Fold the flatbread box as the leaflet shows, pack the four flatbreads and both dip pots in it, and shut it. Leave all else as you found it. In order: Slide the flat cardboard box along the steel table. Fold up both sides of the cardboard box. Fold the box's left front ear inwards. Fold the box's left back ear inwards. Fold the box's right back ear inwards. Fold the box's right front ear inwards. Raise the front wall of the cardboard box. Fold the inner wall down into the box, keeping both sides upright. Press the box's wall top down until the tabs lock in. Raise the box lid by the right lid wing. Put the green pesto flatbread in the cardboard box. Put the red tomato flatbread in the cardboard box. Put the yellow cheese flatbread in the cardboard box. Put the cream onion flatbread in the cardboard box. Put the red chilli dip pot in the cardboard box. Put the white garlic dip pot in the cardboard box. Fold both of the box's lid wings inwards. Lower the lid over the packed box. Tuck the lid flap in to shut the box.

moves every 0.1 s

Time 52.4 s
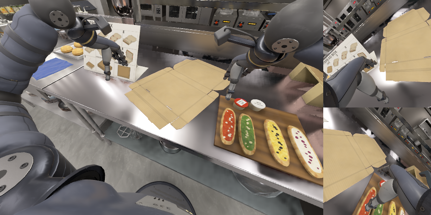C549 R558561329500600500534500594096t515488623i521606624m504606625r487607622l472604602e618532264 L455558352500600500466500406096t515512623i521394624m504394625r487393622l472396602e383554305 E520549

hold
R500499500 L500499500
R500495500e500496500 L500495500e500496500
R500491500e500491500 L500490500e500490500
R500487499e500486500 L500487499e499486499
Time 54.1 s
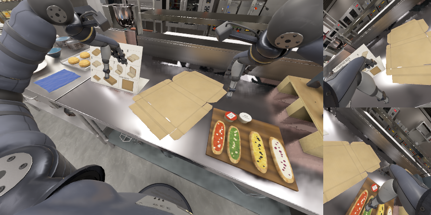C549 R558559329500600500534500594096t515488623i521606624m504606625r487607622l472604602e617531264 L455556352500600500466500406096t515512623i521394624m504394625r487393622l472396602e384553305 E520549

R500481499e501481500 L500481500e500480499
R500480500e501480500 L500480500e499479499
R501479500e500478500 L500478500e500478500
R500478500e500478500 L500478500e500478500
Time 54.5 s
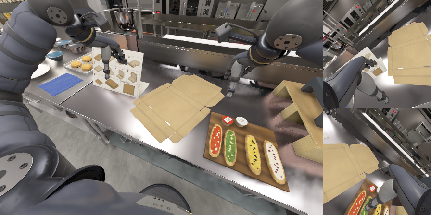C549 R558560329500600500534500594096t515488623i521606624m504606625r487607622l472604602e617532264 L455557352500600500466500406096t515512623i521394624m504394625r487393622l472396602e384554305 E520549

R500478500e500478500 L500478500e500478500
R500478500e500478500 L500478499e500478500
R500477500e500478500 L501478499e500478500
R500478499e500479500 L501479500e500478500
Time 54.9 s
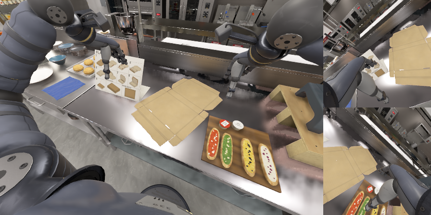C549 R558559329500600500534500594096t515488623i521606624m504606625r487607622l472604602e617531264 L455557352500600500466500406096t515512623i521394624m504394625r487393622l472396602e384554305 E520549

R500479499e500479500 L500478500e500479500
R500479500e500479500 L500478500e500479500
R500479500e500479500 L500479500e500479500
R500480500e500479500 L500480500e500480500
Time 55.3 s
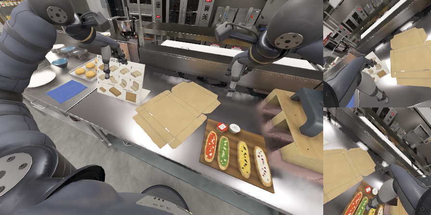C549 R558559329500600500534500594096t515488623i521606624m504606625r487607622l472604602e617530264 L455557352500600500466500406096t515512623i521394624m504394625r487393622l472396602e384552306 E520549

R500479500e500479500 L500479500e500479500
R500480500e500480500 L500480500e499479499
R500483500e501481500 L500482500e499480498
R500487500e501483500 L500486499e497482497
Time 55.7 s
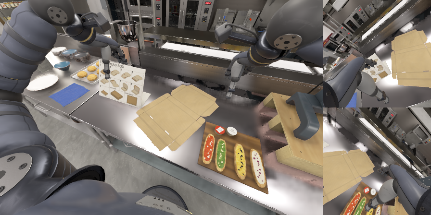C549 R558560329500600500534500594096t515488623i521606624m504606625r487607622l472604602e617532264 L455557352500600500466500406096t515512623i521394624m504394625r487393622l472396602e384554305 E520549

R501491500e501490500 L500491499e498488498
R500496499e501495499 Le499495500
Re501499499
hold
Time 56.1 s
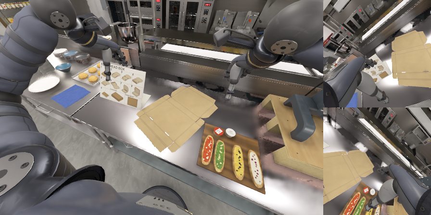C549 R558561329500600500534500594096t515488623i521606624m504606625r487607622l472604602e618532264 L455559352500600500466500406096t515512623i521394624m504394625r487393622l472396602e383554305 E520549

hold
R500499500
L500499500
B500500497
B500500491
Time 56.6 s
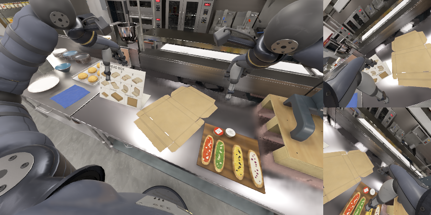C549 R558561329500600500534500594096t515488623i521606624m504606625r487607622l472604602e618532265 L455558352500600500466500406096t515512623i521394624m504394625r487393622l472396602e383554304 E520549

B500500482
B500500474
R503499499 L502499500 B500500466
B500500459
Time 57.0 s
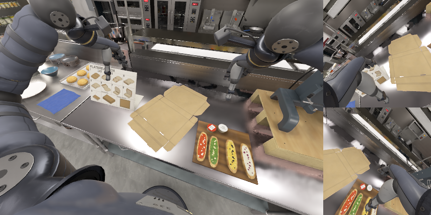C549 R559561329500600500534500594096t515488623i521606624m504606625r487607622l472604602e617532266 L455558352500600500466500406096t515512623i521394624m504394625r487393622l472396602e382554303 E520549

L502499499 B500500452
B500500445
B500500439
R501500499 L501500500 B500500435
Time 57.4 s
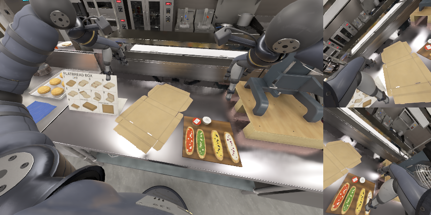C549 R559561328500600500534500594096t515488623i521606624m504606625r487607622l472604602e617532267 L455558352500600500466500406096t515512623i521394624m504394625r487393622l472396602e381554302 E520549

B500500430
B500500426
B500500423
B500500421
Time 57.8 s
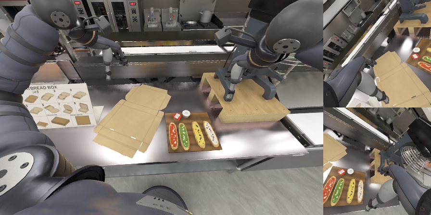C549 R559561328500600500534500594096t515488623i521606624m504606625r487607622l472604602e618532264 L455559352500600500466500406096t515512623i521394624m504394625r487393622l472396602e383554305 E520549

B500500419
B500500419
B500500419
B500500420
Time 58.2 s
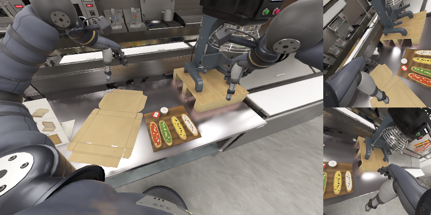C549 R559561328500600500534500594096t515488623i521606624m504606625r487607622l472604602e616532268 L455559352500600500466500406096t515512623i521394624m504394625r487393622l472396602e381554301 E520549

B500500422
B500500425
B500500428
B500500432
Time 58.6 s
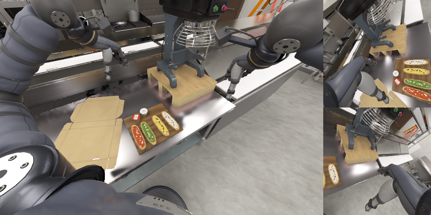C549 R559561328500600500534500594096t515488623i521606624m504606625r487607622l472604602e616532267 L455558352500600500466500406096t515512623i521394624m504394625r487393622l472396602e381554302 E520549

B500500438
B500500444
B500500450
B500500457
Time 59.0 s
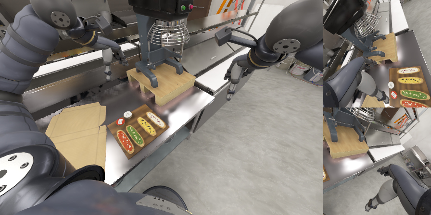C549 R559561328500600500534500594096t515488623i521606624m504606625r487607622l472604602e617532266 L455558352500600500466500406096t515512623i521394624m504394625r487393622l472396602e382554303 E520549

R499500500 B500500464
B500500472
L498500499 B500500480
B500500488
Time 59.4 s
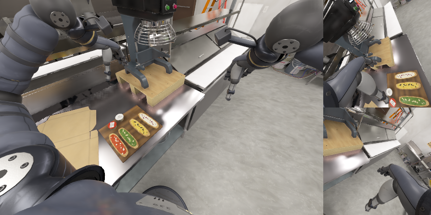C549 R559561328500600500534500594096t515488623i521606624m504606625r487607622l472604602e617532265 L455558352500600500466500406096t515512623i521394624m504394625r487393622l472396602e383554304 E520549

R498499500 B499500496
B493500504
B481500512
R498499497 B469499519
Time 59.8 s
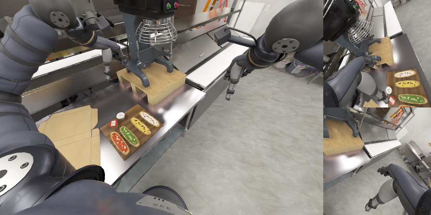C549 R558562328500600500534501594096t515488623i521606624m504606625r487607622l472604602e618532263 L455559351500600499466499406096t515512623i521394624m504394625r487393622l472396602e383554305 E520548

L496497493 B458499526
R496496493 L495496492 B449499530
B442498534
R499499498 B439498537
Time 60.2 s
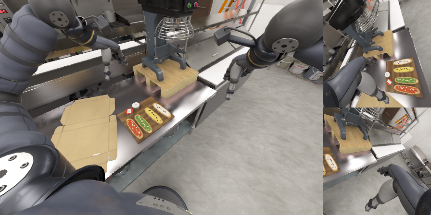C549 R558561329500600500534500594096t515488623i521606624m504606625r487607622l472604602e620532266 L454558352500600500466500406096t515512623i521394624m504394625r487393622l472396602e386554310 E520549

B437498537
B438498536
B442498535
B448498530
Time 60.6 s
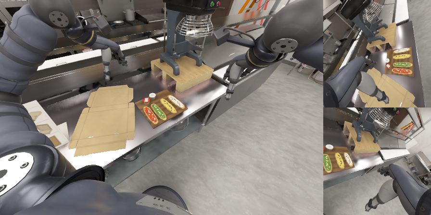C549 R558561329500600500534500594096t515488623i521606624m504606625r487607622l472604602e619532266 L455558352500600500466500406096t515512623i521394624m504394625r487393622l472396602e386554309 E520549

R502501501 B455499525
B466499519
B478499513
L504502505 B490500506
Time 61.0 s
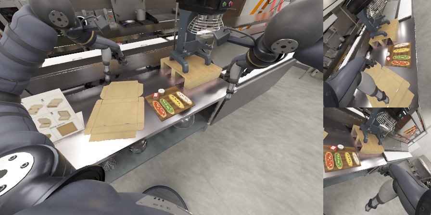C549 R558561329501600501534499594096t515488623i521606624m504606625r487607622l472604602e618532266 L455558352500600500466500406096t515512623i521394624m504394625r487393622l472396602e384554306 E520549

R503502505 B499500504
B503500512
B505500524
B507500535
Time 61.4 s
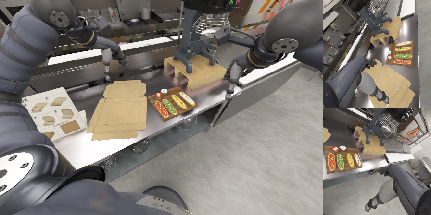C549 R558561329500600500534500594096t515488623i521606624m504606625r487607622l472604602e617532262 L455558352500600500466500406096t515512623i521394624m504394625r487393622l472396602e383554305 E520549

L495499498 B509500544
R497499500 B511500552
B512500559
R500501502 B513500565
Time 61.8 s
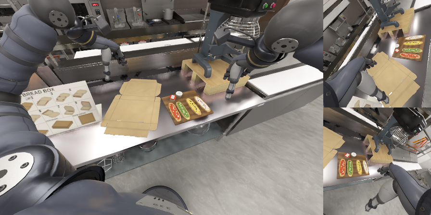C549 R558561329500600500534500594096t515488623i521606624m504606625r487607622l472604602e618532261 L454558352500600500466500406096t515512623i521394624m504394625r487393622l472396602e385554306 E520549

R500501501 B515501571
L499500499 B516501575
B516501578
B516501579
